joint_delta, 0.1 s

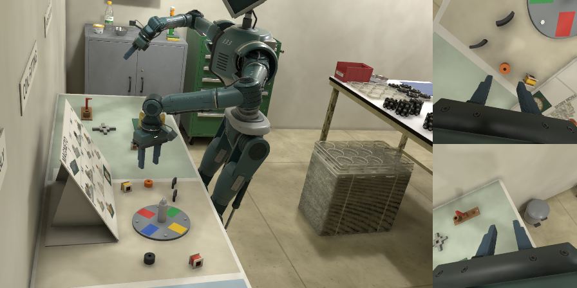R joints 109 79 -108 124 -119 69 62, 477 -363 1083, 59 -13 -79, -21 -98 0, 33. L joints 88 70 -102 85 -89 75 136, 461 450 942, 0 -1 -100, 86 51 -1, 50. Torso joints 458. Base. Camera 665 1734 1649, -29 -86 -42, -96 25 14

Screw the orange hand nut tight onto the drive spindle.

R500503504492499507505500 L491496498493499490498500
